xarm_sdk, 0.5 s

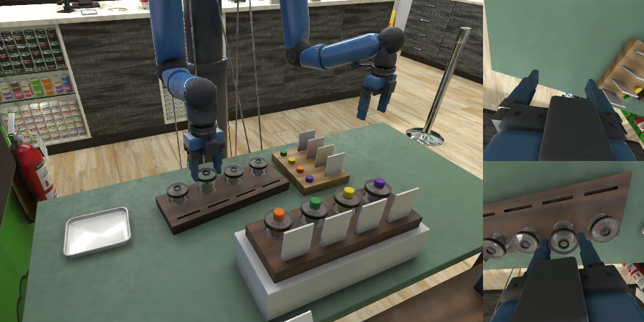R 371 -276 950, 0 0 -100, -6 -100 0, 56. L 455 296 1012, 0 0 -100, 0 -100 0, 94. Base. Camera 1001 -597 1466, -68 47 -56, 56 83 1
right.set_servo_cartesian([371.0, -276.4, 949.8, -179.9, 0.0, -3.7])
right.set_gripper_position(508)
left.set_servo_cartesian([455.1, 296.1, 1011.9, -180.0, 0.0, 0.0])
left.set_gripper_position(850)
base.move(0.0, 0.0, 0.0)

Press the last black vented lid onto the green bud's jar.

right.set_servo_cartesian([371.6, -276.3, 933.6, -180.0, 0.0, -3.6])
right.set_gripper_position(419)
left.set_servo_cartesian([455.4, 296.1, 1011.8, -180.0, 0.0, 0.0])
base.move(0.0, -0.1, 0.0)
